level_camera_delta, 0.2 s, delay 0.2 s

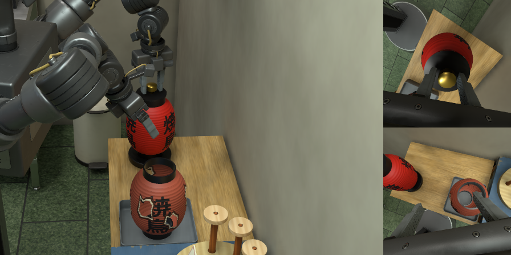R -76 820 1262, 39 87 30, 60 0 -80, 97. L -66 881 1546, 0 100 0, 91 0 42, 41. Camera 1137, 3 55 84, 100 -6 0

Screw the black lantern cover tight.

R500500500 L500500500499456500462
